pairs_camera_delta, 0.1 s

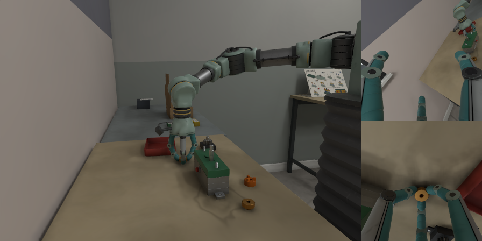R 8 132 838, 2 97 23, -3 -23 97, 24, tips 0 -20 146, 17 10 146, -18 10 146. L 272 -43 209, -89 2 46, 46 0 89, 142, tips 0 82 147, 71 -41 147, -71 -41 147. Base. Camera 337, -2 -97 -23

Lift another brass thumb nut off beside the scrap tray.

R: position x=+0 y=+0 z=+0 rotation rx=-0.1 ry=+0.0 rz=-0.2 grip=+1 thumb thumb_x=+0 thumb_y=-2 thumb_z=+0 index index_x=+2 index_y=+1 index_z=+0 middle middle_x=-2 middle_y=+1 middle_z=+0 | L: position x=+0 y=+0 z=+0 | base forward=+0 left=+0 turn_left=+0.0
